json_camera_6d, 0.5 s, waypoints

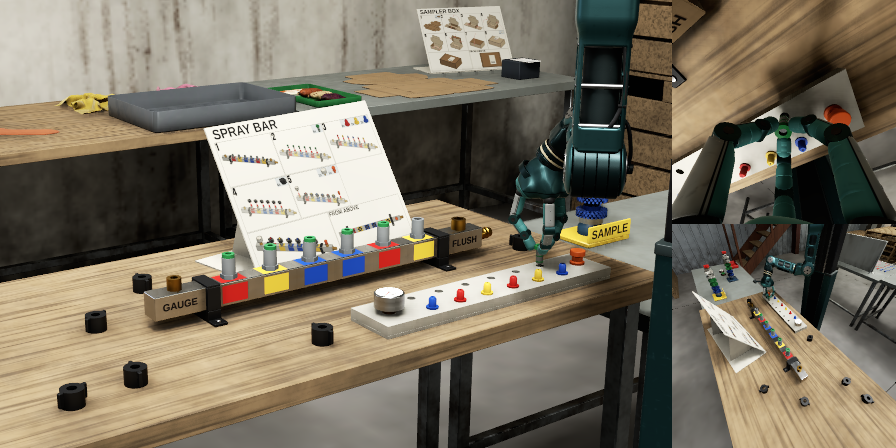R 371 36 1943, 0 96 29, 90 12 -42, 15, tips 0 -16 152, 13 8 152, -14 8 151. Base. Camera 647, 0 -96 -28
{"arm": {"position": [0.371, 0.036, 1.943], "rotation": [0.436, -0.258, 0.862, 0.900, 0.124, -0.418], "gripper": 0.015, "thumb": [0.000, -0.016, 0.152], "index": [0.013, 0.008, 0.152], "middle": [-0.014, 0.008, 0.151]}, "base": [0.000, 0.000, 0.000]}

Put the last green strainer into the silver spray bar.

{"arm": {"position": [0.291, -0.030, 1.941], "rotation": [0.436, -0.257, 0.863, 0.900, 0.124, -0.418], "gripper": 0.000, "thumb": [0.000, -0.009, 0.148], "index": [0.004, 0.003, 0.147], "middle": [-0.006, 0.003, 0.147]}, "base": [0.000, 0.000, 0.000]}
